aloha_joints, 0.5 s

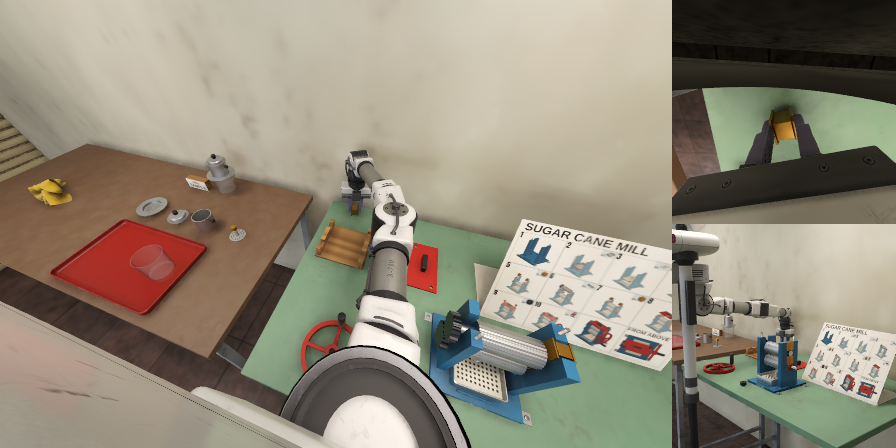R joints 4 82 -95 35 -91 81 -164, 918 169 30, 0 0 -100, 27 -96 0, 29. Torso joints 679. Base. Camera 245 25 670, 64 22 -73, 32 -95 0
[0.062, 1.438, -1.650, 0.610, -1.586, 1.420, -2.865, 0.26, 0.679, 0.000, 0.000, 0.000]

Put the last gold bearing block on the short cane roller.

[0.283, 1.526, -1.640, 1.006, -1.573, 1.488, -2.672, 0.00, 0.679, 0.000, 0.000, 0.000]
